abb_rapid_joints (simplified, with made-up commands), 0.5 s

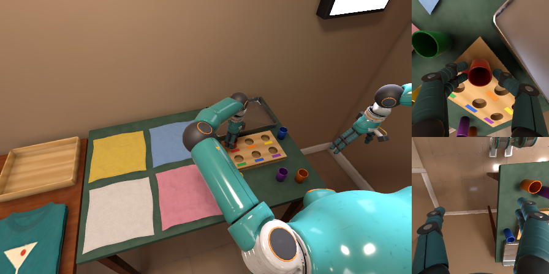R joints 3 138 20 127 129 -64 -47, 338 -279 1026, 0 0 -100, 0 100 0, 126, tips 0 -75 146, 12 74 147, -12 74 147. L joints 113 45 -98 76 -72 74 7, 568 116 911, -1 1 -100, 72 -70 -1, 45, tips 0 32 146, 12 -30 147, -12 -30 147. Torso joints 448. Base. Camera -32 399 1685, 64 -16 -75, -26 -97 -1
T_ROB_R: MoveAbsJ [3.2,137.9,19.6,127.3,129.3,-64.1,-46.7], v10, fine, tool0;
T_ROB_R: g_MoveTo 126.1;
T_ROB_R: Set_thumb [0.0,-74.9,145.6];
T_ROB_R: Set_index [11.5,73.6,146.7];
T_ROB_R: Set_middle [-11.5,73.6,146.7];
T_ROB_L: MoveAbsJ [112.9,44.7,-98.4,75.9,-72.4,74.2,6.5], v10, fine, tool0;
T_ROB_L: g_MoveTo 44.8;
T_ROB_L: Set_thumb [0.0,31.8,145.7];
T_ROB_L: Set_index [11.5,-30.0,146.9];
T_ROB_L: Set_middle [-11.5,-30.2,147.0];
Set_torso [448.0];
Set_base [0.0,0.0,0.0];

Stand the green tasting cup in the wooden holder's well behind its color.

T_ROB_R: MoveAbsJ [3.1,137.9,19.7,127.3,129.3,-64.1,-46.7], v10, fine, tool0;
T_ROB_L: MoveAbsJ [117.0,48.1,-97.1,77.5,-70.0,78.6,5.7], v150, fine, tool0;
T_ROB_L: g_MoveTo 62.0;
T_ROB_L: Set_thumb [0.0,39.9,145.7];
T_ROB_L: Set_index [11.5,-39.1,146.8];
T_ROB_L: Set_middle [-11.5,-39.3,146.9];
Set_base [0.0,0.2,0.0];
